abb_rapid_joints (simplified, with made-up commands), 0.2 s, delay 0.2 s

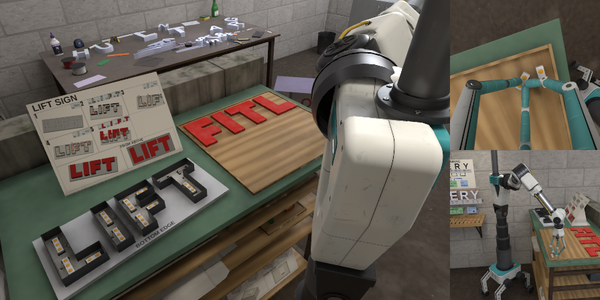R joints 57 131 -117 92 -58 40 25, -27 -709 885, 0 0 -100, -7 100 0, 5, tips 0 -13 198, 5 4 197, -5 4 197. Torso joints 434. Base. Camera 98 352 1549, 23 -76 -60, -96 -27 -3
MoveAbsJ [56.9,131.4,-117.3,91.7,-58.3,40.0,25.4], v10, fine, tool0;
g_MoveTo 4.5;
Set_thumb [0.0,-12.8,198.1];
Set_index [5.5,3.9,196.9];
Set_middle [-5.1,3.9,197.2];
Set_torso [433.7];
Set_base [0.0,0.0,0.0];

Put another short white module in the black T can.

MoveAbsJ [55.2,133.2,-114.7,92.9,-57.8,41.7,25.2], v60, fine, tool0;
g_MoveTo 0.1;
Set_thumb [0.0,-8.5,197.5];
Set_index [0.7,0.0,194.9];
Set_middle [-0.3,0.1,195.2];
Set_base [0.1,0.0,0.0];
